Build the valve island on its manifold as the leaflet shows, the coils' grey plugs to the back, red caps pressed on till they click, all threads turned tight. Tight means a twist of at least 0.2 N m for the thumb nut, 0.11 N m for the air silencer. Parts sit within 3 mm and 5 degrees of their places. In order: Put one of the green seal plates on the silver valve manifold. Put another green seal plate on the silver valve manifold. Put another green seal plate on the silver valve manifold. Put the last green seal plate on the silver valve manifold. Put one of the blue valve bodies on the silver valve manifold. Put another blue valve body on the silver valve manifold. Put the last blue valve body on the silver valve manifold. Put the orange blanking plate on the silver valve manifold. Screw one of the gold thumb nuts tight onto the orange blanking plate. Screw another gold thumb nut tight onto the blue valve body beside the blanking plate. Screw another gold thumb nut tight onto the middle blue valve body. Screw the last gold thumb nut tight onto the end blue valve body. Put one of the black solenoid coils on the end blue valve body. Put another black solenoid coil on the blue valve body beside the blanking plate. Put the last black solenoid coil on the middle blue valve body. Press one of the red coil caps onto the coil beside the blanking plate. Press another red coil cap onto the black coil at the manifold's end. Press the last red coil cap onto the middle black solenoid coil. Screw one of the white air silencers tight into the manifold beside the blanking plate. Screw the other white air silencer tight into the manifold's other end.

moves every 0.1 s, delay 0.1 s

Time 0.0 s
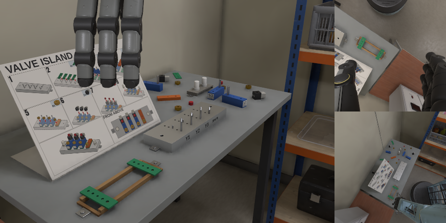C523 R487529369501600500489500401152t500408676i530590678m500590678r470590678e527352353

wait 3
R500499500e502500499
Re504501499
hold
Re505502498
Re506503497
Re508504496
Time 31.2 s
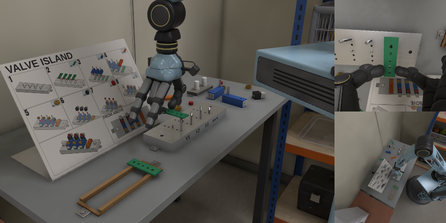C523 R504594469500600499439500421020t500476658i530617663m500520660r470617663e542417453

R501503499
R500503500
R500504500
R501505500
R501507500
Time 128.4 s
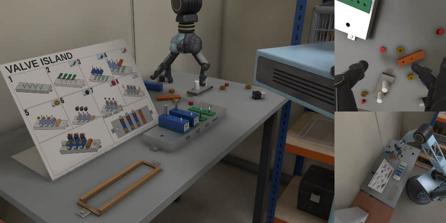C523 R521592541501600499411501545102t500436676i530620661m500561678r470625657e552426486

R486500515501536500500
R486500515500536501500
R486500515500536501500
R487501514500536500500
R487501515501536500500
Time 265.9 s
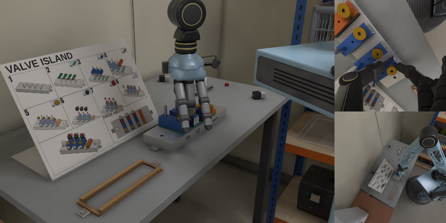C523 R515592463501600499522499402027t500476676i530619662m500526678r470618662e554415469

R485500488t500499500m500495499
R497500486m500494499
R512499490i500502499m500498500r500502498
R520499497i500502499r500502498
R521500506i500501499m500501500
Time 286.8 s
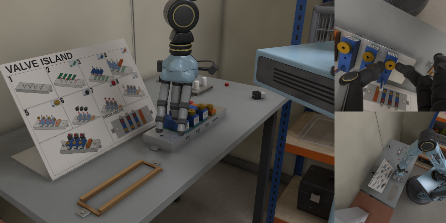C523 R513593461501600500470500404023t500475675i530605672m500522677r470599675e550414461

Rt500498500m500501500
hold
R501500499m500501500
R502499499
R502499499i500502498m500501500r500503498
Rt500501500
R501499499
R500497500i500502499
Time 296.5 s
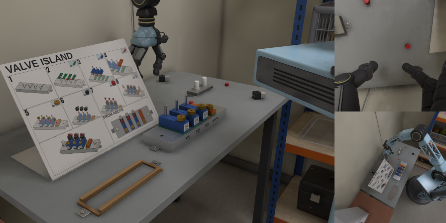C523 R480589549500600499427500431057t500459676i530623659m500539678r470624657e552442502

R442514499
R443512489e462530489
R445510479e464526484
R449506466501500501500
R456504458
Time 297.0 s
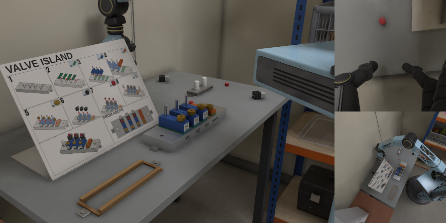C523 R452595542500600499427500431057t500459676i530623659m500539678r470624657e534457497

R460502454
R461502453
R462502452
R463502452
R463501452
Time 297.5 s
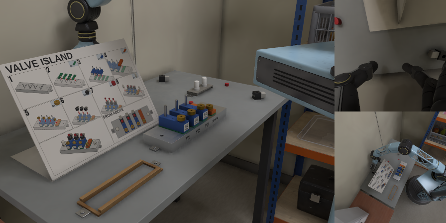C523 R433596519500600500427500431057t500459676i530623659m500539678r470624657e522461485

R463502452
R464502454
R467502457
R473503469
R480504481
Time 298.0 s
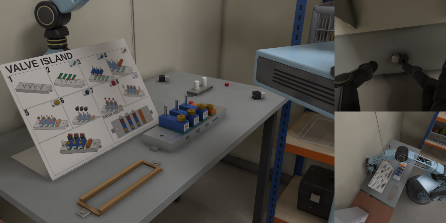C523 R416597497500600500427500431057t500459676i530623659m500539678r470624657e512468472

R490504492
R496501498
hold
hold
hold
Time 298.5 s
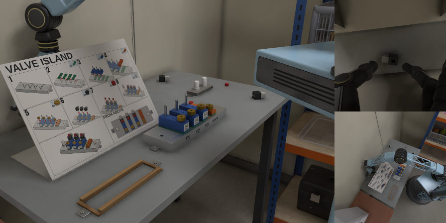C523 R413598495500600500427500431057t500459676i530623659m500539678r470624657e510470471

R501507501
R501514502500499500500
R501519502
R500516501
R501514500
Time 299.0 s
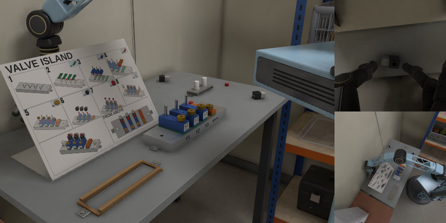C523 R413604496500600500428500431057t500459676i530623659m500539678r470624657e509474472

R501513500t500501500i500502498m500498500
R500510500t500505500m500495500
hold
Rt500505500m500495500
Rt500505500m500495500
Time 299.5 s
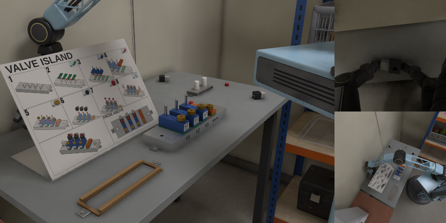C523 R413608496500600500428500431048t500463676i530622660m500534678r470624657e508477472

Rt500505500m500495500
Rt500501500m500499500
Rt500503499i500502498m500494498r500499501
Rt500506498i500499501m500489497r500493506
Rt500510498i500494505m500484496
Rt500509498i500492506r500492506
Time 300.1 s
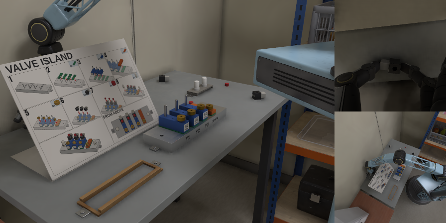C523 R413608496500600500428500431042t500465676i530620662m500531678r470620661e508477472

Rt500510498i500491507r500492506
Ri500493505r500492506
Ri500493505r500492505
R502495500i500496503r500492505
R505485501i500496502r500492505
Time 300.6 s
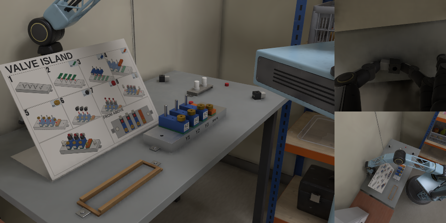C523 R413608496500600500428500431042t500466676i530609670m500531678r470608670e508476472

R512479510i500499500r500492505
R523480526m500485496r500492504
R533487540
R537491547
R537493548r500496501
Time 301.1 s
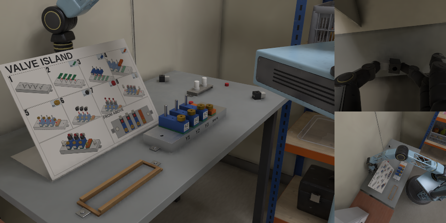C523 R425600509499600500428500431042t500466676i530602674m500531678r470598675e517466480

R537495548
R536495548
R537495548
R538494548
R539494547
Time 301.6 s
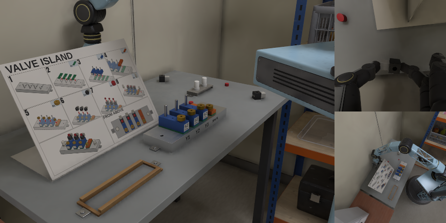C523 R443598533500600500428500431042t500466676i530602674m500531678r470594676e529460494

R540493543500499499500
R543493537500496499500
R545492527500491499500e528481515
R546491517500485500500e530477513
R545491505500481500500e531474510
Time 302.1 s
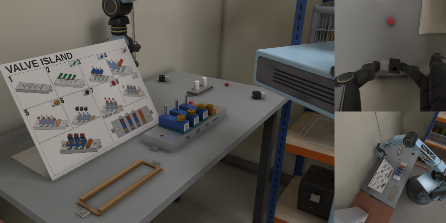C523 R465594549500600500437500423042t500466676i530602674m500531678r470594676e543453503

R545490496500480499500e532472506
R545490490500479499500e532472503
R545490488499479499500e532473502
R544490487499479500500
R544490486499480500500
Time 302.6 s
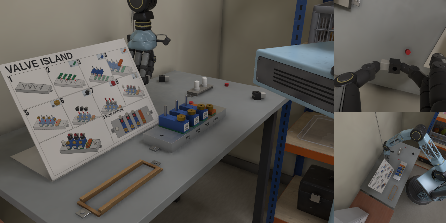C523 R487589546500600500469500405042t500466676i530602674m500531678r470594676e559438505

R543490484499480500500
R542490483499480499500
R539489479500480499500
R536488473499479499500
R530487467499479500500
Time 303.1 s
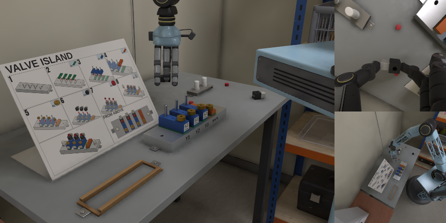C523 R507584535500600500504500400042t500466676i530602674m500531678r470594676e574426502

R524487463499480500500
R514487459499480500500
R506488456499480499500
R498489456499479499500
R492489455499479500500
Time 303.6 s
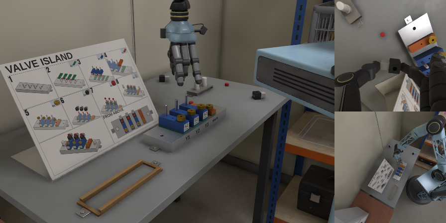C523 R514578515500600499539499408042t500466676i530602674m500531678r470594676e581417495

R488490455499479500500
R487490456499480500500
R486491456499480500500
R486490456500480500500
R487491456500479500500
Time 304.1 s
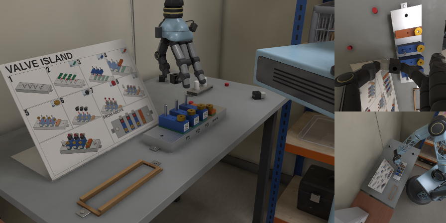C523 R507573493500600499569499428042t500466676i530602674m500531678r470594676e579413488

R486492456499480500500
R486500456499484500500
R486512457
R489523465e470509492
R495526481499500500500e474511497
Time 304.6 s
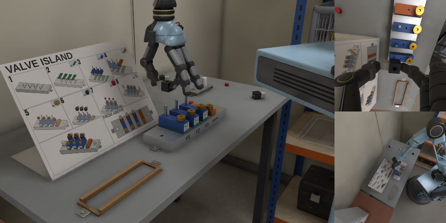C523 R501576472501600499583499444042t500466676i530602674m500531678r470594676e569414483

R499519494
R501509500
hold
hold
hold
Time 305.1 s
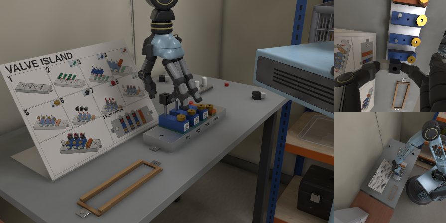C523 R501581470500600498583499445042t500466676i530602674m500531678r470594676e565416483

hold
R500500500
R500502500501499500500
R500504501
R500505500501499499500
R501505501
R501506500
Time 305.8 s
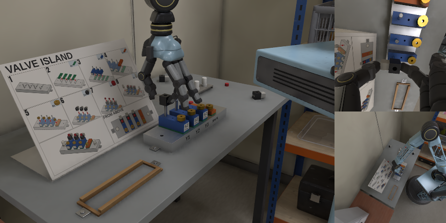C523 R500583471501600499584499446042t500466676i530602674m500531678r470594676e563417483

R501506500
R500506500
R500506500
R500506500
R500506500
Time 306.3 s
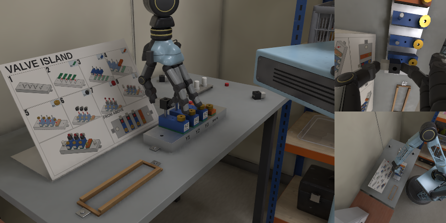C523 R501586471501600499584499446042t500466676i530602674m500531678r470594676e561419484

R500506500
R500506500
R500506500
R500506500
R500506500
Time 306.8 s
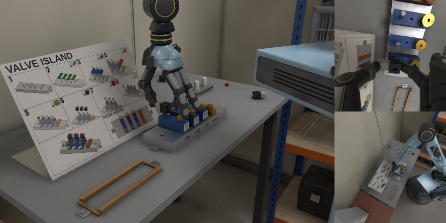C523 R501589471501600499584499446042t500466676i530602674m500531678r470594676e558421484

R500506500
R501505500
R501505500
hold
hold
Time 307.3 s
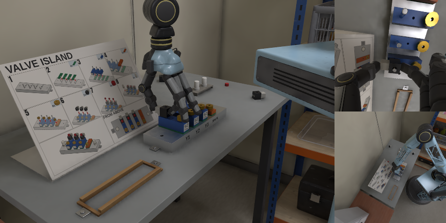C523 R501592471501600499584499446042t500466676i530602674m500531678r470594676e556422484

R500500500
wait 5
Rt500507498i500505497m500489497
R500499500t500502499i500502499m500496499
R500498500t500499500i500501500m500501500
R500496500i500499500
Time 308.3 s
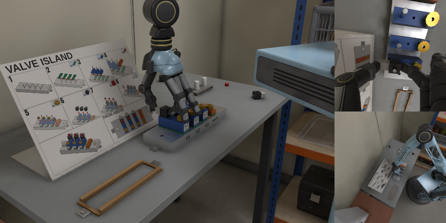C523 R501592471501600499584499446043t500465676i530603674m500532678r470594676e557422484

R501488500t500499500m500501500
R501478501t500499500
R501464507500501500500t500497500i500505497m500503500r500506498
R501458516500503500500t500496500i500511493m500505500r500513494
R501464534500507500500t500497500i500515490m500504500r500520489
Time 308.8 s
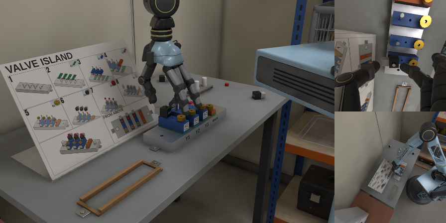C523 R501581472501600500583499445048t500463676i530604673m500534678r470598675e567415483

R501476548500510500500i500515489r500518488
R501490559500512500500i500512491r500516489
R502498561500513500500t500501500i500509492m500498500r500512491
R502504560500513500500t500505500m500494500
R501507560500512500500t500509500m500491500
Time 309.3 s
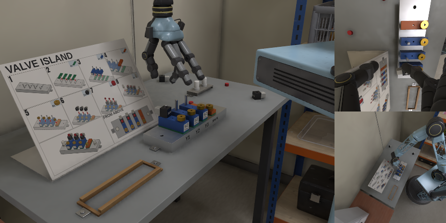C523 R501573497501600499572499430052t500461676i530622659m500536678r470623659e577417492

R502510560501512500500t500505500m500495500
R502512559501513501500t500505500m500495500
R502512558501513501500t500501500m500499500
R502512559501513500500t500506498i500498502m500489497r500499501
R502512559501513500500t500501500i500501500m500499500r500500499
